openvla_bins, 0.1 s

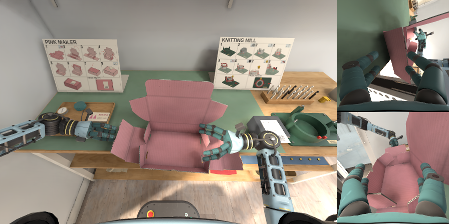R 139 113 502, -99 1 11, 7 -63 77, 112, tips 18 -66 131, 19 66 131, -19 66 131, -19 -66 131. L -245 96 564, 91 23 34, 41 -34 -85, 59, tips 18 38 131, 19 -37 131, -19 -38 131, -19 37 131. Base. Head 0 51. Camera 1371, 0 -63 -78

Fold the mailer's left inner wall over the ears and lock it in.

128 128 130 131 128 128 255 128 130 128 128 126 129 128 125 129 128 131 129 124 129 127 126 128 128 135 128 128 128 128 128 128 128 128 128 128 128 128 128 128 128 128 128
